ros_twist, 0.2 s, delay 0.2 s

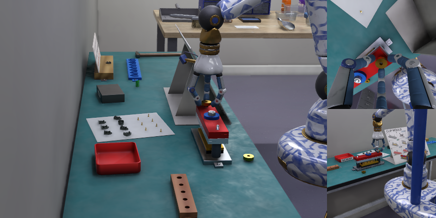R 459 -47 115, 1 0 -100, -98 -20 0, 34, tips 0 -25 147, 22 12 146, -22 12 147. Base. Camera 941 1386 623, -22 -92 -34, -97 23 2

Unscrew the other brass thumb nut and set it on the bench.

twist: {linear: {x: 0.000, y: 0.000, z: 0.000}, angular: {x: 0.00, y: 0.00, z: 0.49}}
gripper: {position: 0.025}
thumb: {thumb_x: 0.000, thumb_y: 0.010, thumb_z: 0.000}
index: {index_x: -0.010, index_y: -0.005, index_z: 0.000}
middle: {middle_x: 0.010, middle_y: -0.005, middle_z: 0.000}
cmd_vel: {linear: {x: 0.000, y: 0.000}, angular: {z: 0.00}}
